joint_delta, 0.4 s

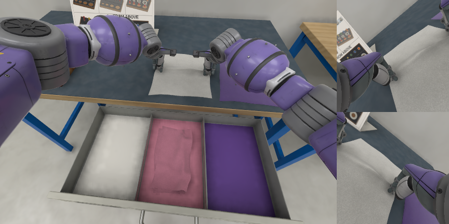R joints 92 17 -64 57 35 -60 42, 709 -104 835, 1 -1 -100, 100 -1 1, 0, tips 11 48 120, 21 43 123, 4 61 124, -13 49 121. L joints 111 17 -108 54 65 -42 53, 713 100 833, 1 1 -100, -100 4 -1, 0, tips 10 -53 119, 20 -42 123, 5 -64 123, -13 -53 122. Torso joints 408. Base. Head 6 54. Camera 167 7 1278, 58 6 -81, 10 -99 0

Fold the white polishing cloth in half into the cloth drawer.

R503508496520494489495548t504464505i500535503m500518502r500526500 L512510495530480492511543t504534505i502465503m499485502r500477500 B500500500
